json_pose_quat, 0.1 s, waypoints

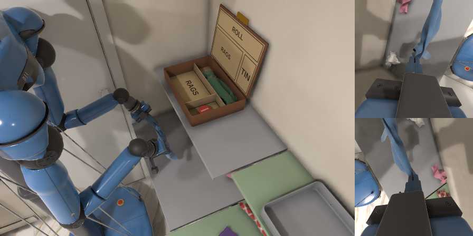R 431 -56 255, 53 28 -80, 85 -19 50, 2. L 432 130 254, 53 -26 -81, -85 -16 -50, 2. Base. Camera 303 -669 1196, 20 63 -75, 93 -36 -5
{"right": {"position": [0.431, -0.056, 0.255], "rotation": [0.076, 0.707, 0.632, 0.308], "gripper": 0.002}, "left": {"position": [0.432, 0.130, 0.254], "rotation": [0.086, -0.700, 0.643, -0.298], "gripper": 0.002}, "base": [0.000, 0.000, 0.000]}

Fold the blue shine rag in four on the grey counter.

{"right": {"position": [0.432, -0.057, 0.255], "rotation": [0.073, 0.704, 0.634, 0.312], "gripper": 0.000}, "left": {"position": [0.432, 0.130, 0.255], "rotation": [0.087, -0.704, 0.640, -0.296], "gripper": 0.000}}
